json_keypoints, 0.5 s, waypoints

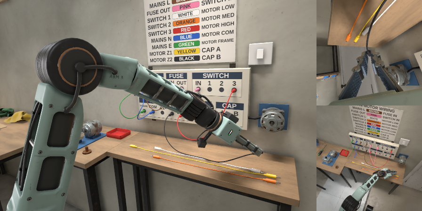R 600 -302 94, 53 -58 -62, 74 68 1, 11. Base. Camera -86 -352 412, 83 50 -23, 50 -86 -6
{"arm": {"points": [535.6, -232.9, 168.3, 588.4, -312.4, 94.1, 611.0, -291.7, 94.3]}, "base": [0.0, 0.0, 0.000]}

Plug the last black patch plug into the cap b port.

{"arm": {"points": [480.6, -196.6, 220.2, 561.5, -245.6, 145.6, 570.0, -227.3, 145.6]}}
